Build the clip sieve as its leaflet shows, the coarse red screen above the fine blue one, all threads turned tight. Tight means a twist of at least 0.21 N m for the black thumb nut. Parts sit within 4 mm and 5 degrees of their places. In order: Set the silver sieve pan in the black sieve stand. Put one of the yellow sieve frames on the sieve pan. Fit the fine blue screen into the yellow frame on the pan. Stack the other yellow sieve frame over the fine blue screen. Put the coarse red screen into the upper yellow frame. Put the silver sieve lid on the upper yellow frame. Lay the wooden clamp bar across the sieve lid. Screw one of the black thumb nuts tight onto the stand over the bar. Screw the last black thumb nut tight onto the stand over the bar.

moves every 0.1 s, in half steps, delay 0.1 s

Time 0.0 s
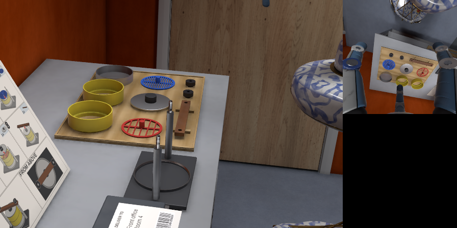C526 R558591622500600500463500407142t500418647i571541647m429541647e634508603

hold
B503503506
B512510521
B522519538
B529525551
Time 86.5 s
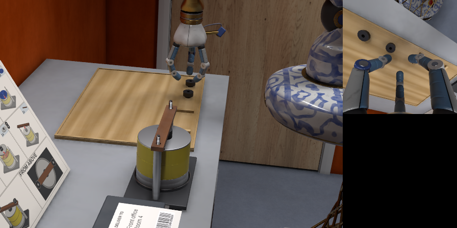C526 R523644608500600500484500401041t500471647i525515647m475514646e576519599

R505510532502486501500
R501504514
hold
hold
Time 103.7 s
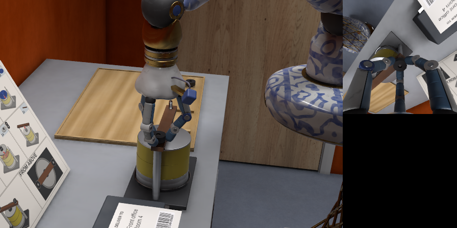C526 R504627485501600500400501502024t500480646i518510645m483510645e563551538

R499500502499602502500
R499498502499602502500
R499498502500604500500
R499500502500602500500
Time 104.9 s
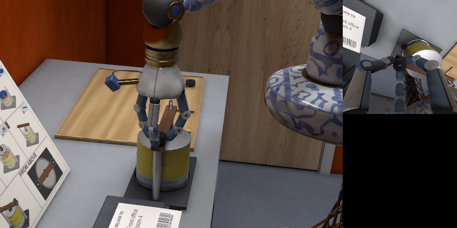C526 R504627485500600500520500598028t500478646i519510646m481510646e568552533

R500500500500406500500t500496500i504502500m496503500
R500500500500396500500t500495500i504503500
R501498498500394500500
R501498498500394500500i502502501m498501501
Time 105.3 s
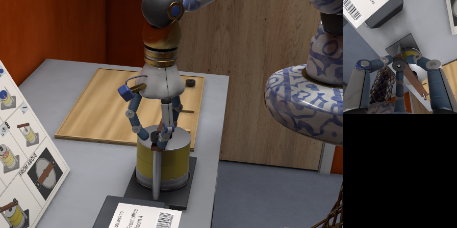C526 R504627485500600500457500590035t500474646i522512646m478513646e566551535

R500498500498394499500i502501501m498501501
R500500500498394499500
R500500500500394500500
R502498501500394500500
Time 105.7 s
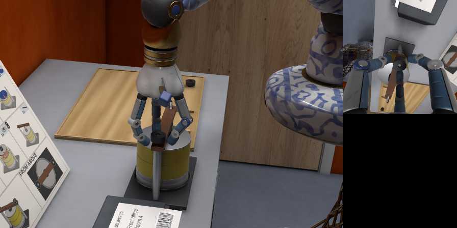C526 R504627485500600500405501531040t500472646i524514647m476514647e564551538

R502498501500394500500
R500500500500394500500
R501500498500394500500
R500500500500394500500
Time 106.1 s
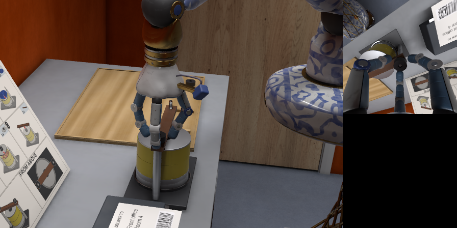C526 R504627485500600500412500452041t500472646i525514647m475514647e562551540

R500498500500394500500
R500498500500392500500
R500500500500392500500
R500500500500394500500
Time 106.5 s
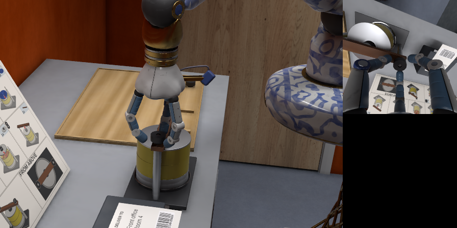C526 R504627485500600500475500403041t500472646i525514647m475514647e559551543

R500500500500394500500
R502498501500394500500
R502498501500392500500
R500500500500394500500
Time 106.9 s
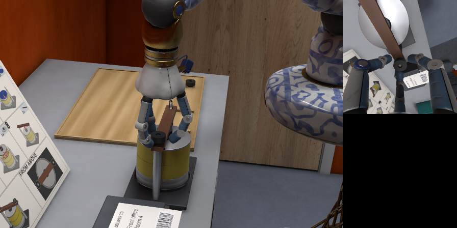C526 R504627485500600500553500415041t500472646i525514647m475514647e557552545

R500500500500394500500
R500498500499394502500
R500498500499394502500t500502501i497499500m503498500
R500500500500394500500t500504501i496498500m505497500
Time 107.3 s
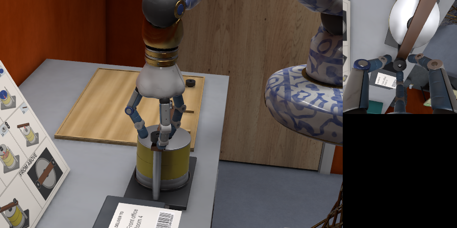C526 R504627485500600500598500480041t500472646i525514647m475514647e555553547

R501500498500396500500t500504500i495498500
R500498500500416500500t500506500i496498500m505497500
R502500501500442500500t500506500i496497500m504498500
R500500500500470500500t500504499i496498499m504498499
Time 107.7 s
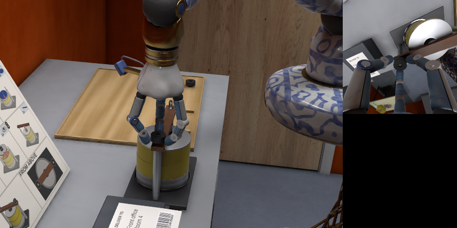C526 R504627485500600500586500551031t500476647i520512647m480511647e553555549

R500500500500490500500t500509496i489493495m512493494
Rt500514493i482490490m519489489
Rt500513494i484490491m517490490
R500498500499504502500t500512495m516491492
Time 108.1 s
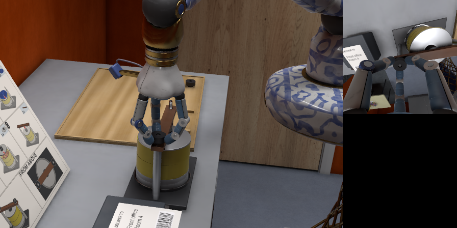C526 R504627485500600500578500563024t500480646i517510646m483509646e552555549

R500498500499518502500m517491491
R500498500500536500500t500512494i484490491
R500498500500564500500
R500498500500590500500
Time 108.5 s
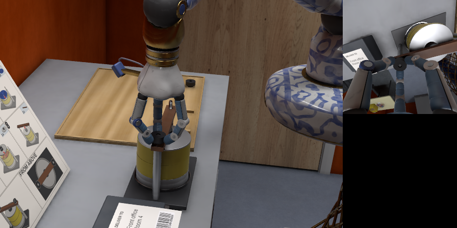C526 R504627485500600500586500551023t500480646i518510646m484510646e553554549

R502498501500602500500
R500498500500604500500
R500498500500604500500t500513494i482491490m517489490
R500498503500604500500
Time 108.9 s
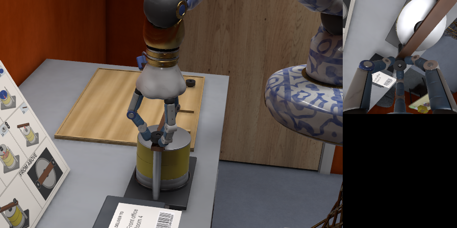C526 R504627485499600500598501481023t500480646i518509646m484510646e555553547

R500498503500602500500
R500498503498604499500
R502498501498604499500
R502498501501604498500
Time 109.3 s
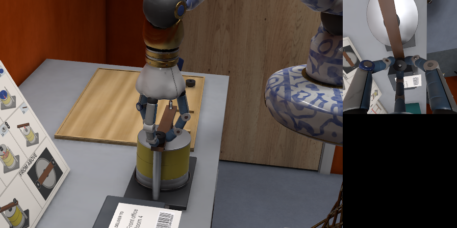C526 R504627485500600500555500417023t500480646i517510646m483510646e557552545

R502498501501604498500
R502498501500602500500
R502498501500602500500
R502498501500604500500
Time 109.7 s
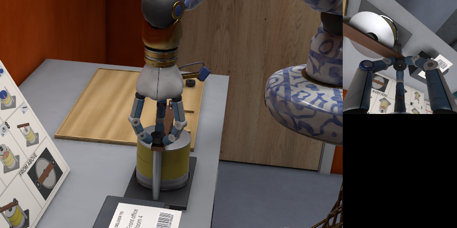C526 R504627485500600500480501402023t500480646i517510646m483510646e559551543

R502498501500604500500
R502500501500604500500
R502500501500602500500i482491490m517488490
R502498501500602500500
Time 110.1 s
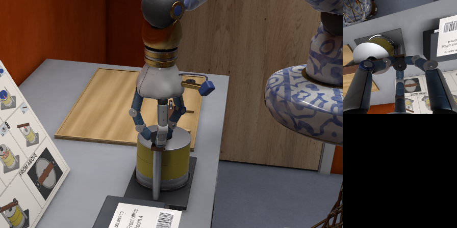C526 R504627485500600500416500446023t500480646i518510646m484510646e562551540

R502500501498604499500
R500500503498604499500
R499498502500604500500
R500500500502602501500
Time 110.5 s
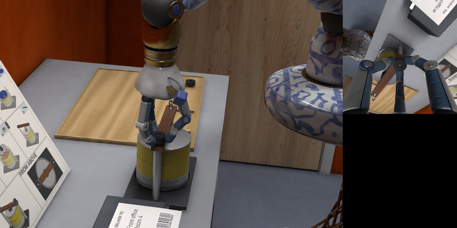C526 R504627485501600499402501521023t500480646i518510646m484509646e564551538

R502500501500604500500
R502500501500602500500
R499500502500602500500
R499500502500604500500
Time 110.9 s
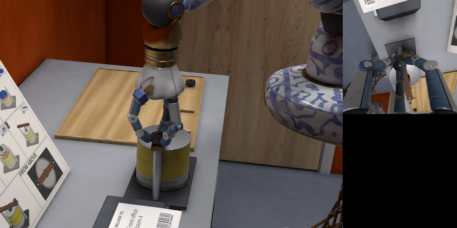C526 R504627485500600499446501584023t500480646i517509646m483509646e566551536

R499500502500604500500
R499500502500596500500t500511495i486494493m513491493
R499500502500556500500t500504499i495498498m505497498
R499500502500510500500t500499500i501500500m500501500
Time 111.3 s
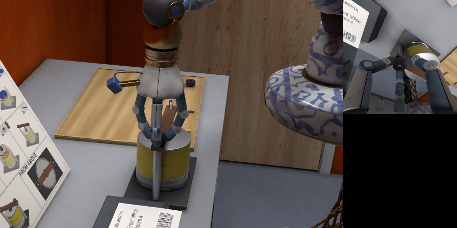C526 R504627485500600499520501598023t500480646i517509645m483509646e568551533

R499500502500480500500t500499500i501500500m499501500
R499500502502462501500t500498500i502501500m499501500
R500500500502432501500t500498500i502501500m499501500
R502500501500406500500t500495499i505503500m496504499
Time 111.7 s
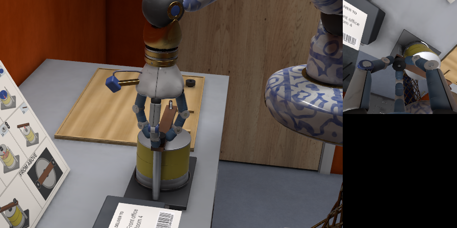C526 R504627485500600499512501599028t500477646i518510646m480510647e568551534

R502500501498396499500t500494500m495504500
R500498500500394500500t500496500i504503501
R498498499500394500500i503502501
R501498498500392500500
